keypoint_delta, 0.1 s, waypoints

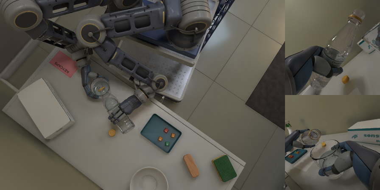R -171 974 229, 80 38 -46, -50 0 -87, 69, tips 13 -2 104, 18 80 105, 3 80 105, -10 78 102. L -104 940 110, -63 61 -48, 40 78 48, 37, tips 14 -16 104, 17 -67 105, 3 -65 106, -10 -69 102. Camera 1025, 1 98 20, 100 -1 0

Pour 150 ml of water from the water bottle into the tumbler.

R500499500492502486507502513t501531498i500483500m500491500r500494501 L500499500495490494506512507t501471492i500509499m501515496r500503500
